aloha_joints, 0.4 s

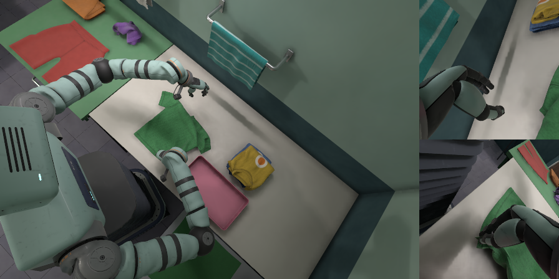R joints 62 35 -70 108 93 -78 -3, 354 -5 30, 6 -20 -98, -27 94 -21, 0, tips 12 34 105, 18 40 105, 3 40 106. L joints 58 41 -33 92 73 -91 53, 609 160 163, 0 0 -100, -95 32 0, 36, tips 13 -15 104, 18 -63 106, 3 -63 105. Torso joints 225. Base. Camera 327 -239 1037, 24 21 -95, 85 -52 10
[1.005, 0.719, -0.572, 1.612, 1.267, -1.591, 0.918, 0.45, 0.013, -0.015, 0.104, 0.018, -0.063, 0.106, 0.003, -0.063, 0.105, 1.076, 0.603, -1.225, 1.893, 1.622, -1.369, -0.050, 0.00, 0.012, 0.034, 0.105, 0.018, 0.040, 0.105, 0.003, 0.040, 0.106, 0.225, 0.000, 0.000, 0.000]

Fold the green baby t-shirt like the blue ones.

[1.005, 0.719, -0.571, 1.611, 1.267, -1.590, 0.916, 0.45, 0.013, -0.015, 0.104, 0.017, -0.063, 0.105, 0.003, -0.063, 0.105, 1.082, 0.581, -1.233, 1.890, 1.610, -1.371, -0.029, 0.00, 0.019, 0.072, 0.081, 0.014, 0.016, 0.090, 0.005, 0.025, 0.097, 0.225, 0.004, -0.008, -0.003]
